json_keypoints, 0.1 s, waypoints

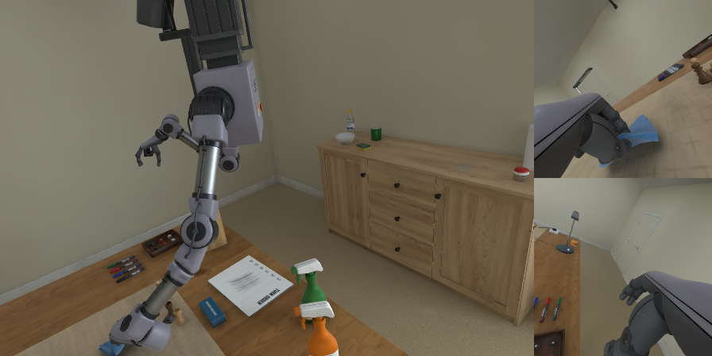R 490 -280 1263, 20 11 -97, 98 0 20, 69, tips 15 5 124, 24 89 125, 5 89 125, -11 40 67, -27 38 60. L 435 409 902, 46 -25 -85, -75 41 -52, 1, tips 14 -39 124, 21 -55 126, 5 -55 124, -12 -41 59, -27 -39 54. Base. Camera -177 1212 1737, 8 -92 -39, -99 -2 -16
{"right": {"points": [465.8, -292.5, 1380.3, 445.9, -279.9, 1254.5, 533.2, -279.7, 1272.2], "thumb": [14.5, 4.8, 124.3], "index": [24.3, 88.9, 125.5], "middle": [5.0, 88.9, 125.2], "ring": [-11.3, 40.0, 66.6], "little": [-27.1, 37.7, 59.5]}, "left": {"points": [379.5, 438.6, 1003.8, 426.8, 413.1, 896.0, 442.8, 404.4, 907.2], "thumb": [14.1, -38.7, 123.8], "index": [21.1, -55.2, 125.9], "middle": [5.0, -54.9, 124.1], "ring": [-11.5, -41.0, 59.4], "little": [-27.3, -38.5, 53.9]}, "base": [0.0, 0.0, 0.000]}

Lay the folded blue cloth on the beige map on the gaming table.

{"right": {"points": [465.6, -292.8, 1380.0, 445.6, -280.1, 1254.1, 533.1, -279.9, 1271.9], "thumb": [14.6, 5.3, 124.3], "index": [24.0, 89.1, 125.5], "middle": [5.0, 89.1, 125.2], "ring": [-11.3, 40.9, 66.2], "little": [-27.1, 37.6, 60.0]}, "left": {"points": [379.5, 437.8, 1005.2, 413.7, 418.7, 888.6, 454.3, 396.7, 916.6], "thumb": [15.6, -22.6, 124.4], "index": [22.6, -71.0, 124.9], "middle": [5.0, -71.2, 125.2], "ring": [-11.5, -39.7, 65.7], "little": [-27.5, -37.3, 59.6]}, "base": [-0.1, 0.2, 0.000]}
